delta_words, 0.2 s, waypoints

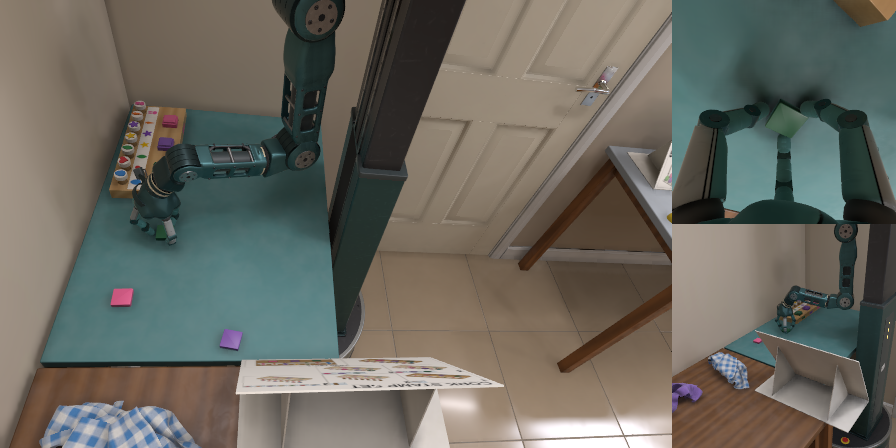R -281 903 665, 0 100 0, 99 0 14, 44, tips 0 -29 152, 27 16 153, -27 15 153. Base. Camera 919, 13 77 63, 99 -16 0

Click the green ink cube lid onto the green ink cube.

R down 3 tipaway 0 close 20t500509496i485491493m515491493 B500500500
